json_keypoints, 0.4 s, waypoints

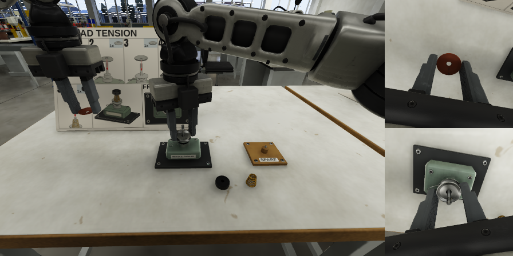R 414 93 71, 0 0 -100, 57 -82 0, 34. L 396 307 122, 0 0 -100, 21 -98 0, 34. Base. Head 11 33. Camera 127 17 278, 82 16 -55, 19 -98 0
{"right": {"points": [414.1, 93.2, 191.3, 398.6, 115.0, 71.3, 428.9, 70.9, 71.3]}, "left": {"points": [396.2, 307.1, 241.5, 401.8, 281.1, 121.5, 390.5, 333.7, 121.6]}, "base": [0.0, 0.0, 0.000], "head": [0.189, 0.584]}

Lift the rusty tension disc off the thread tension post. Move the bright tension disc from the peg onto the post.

{"right": {"points": [414.0, 92.9, 189.9, 395.5, 119.5, 70.0, 431.9, 66.3, 69.9]}, "left": {"points": [396.1, 307.1, 241.6, 401.2, 283.6, 121.5, 391.0, 331.3, 121.7]}, "base": [-0.1, 0.0, 0.000]}
